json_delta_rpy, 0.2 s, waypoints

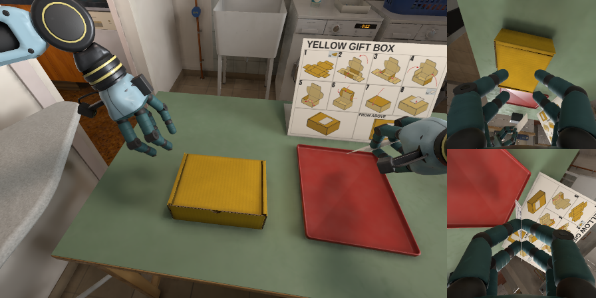R 457 -269 199, 71 1 -70, 62 46 64, 0, tips 19 -6 130, 19 6 129, -19 6 129, -19 -6 129. L 410 178 200, -2 -42 -91, 98 18 -11, 35, tips 19 25 131, 19 -26 131, -19 -26 131, -19 25 131. Base. Head 8 47. Camera 131 11 493, 67 10 -73, 14 -99 0

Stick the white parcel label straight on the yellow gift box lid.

{"right": {"position": {"x": -0.3, "y": 67.3, "z": 1.3}, "rotation": {"roll": -22.1, "pitch": 4.2, "yaw": 22.0}, "thumb": {"thumb_x": 0.0, "thumb_y": 5.1, "thumb_z": -1.9}, "index": {"index_x": 0.0, "index_y": -7.1, "index_z": -3.8}, "middle": {"middle_x": 0.0, "middle_y": -7.3, "middle_z": -3.8}, "ring": {"ring_x": 0.0, "ring_y": 8.7, "ring_z": -4.7}}, "left": {"position": {"x": -0.3, "y": 0.1, "z": 0.1}, "thumb": {"thumb_x": 0.0, "thumb_y": -0.4, "thumb_z": 0.0}, "index": {"index_x": 0.0, "index_y": 0.0, "index_z": -0.1}, "middle": {"middle_x": 0.0, "middle_y": -0.1, "middle_z": -0.1}, "ring": {"ring_x": 0.0, "ring_y": 0.6, "ring_z": -0.1}}, "base": {"forward": 0.0, "left": 0.2, "turn_left": 0.0}}
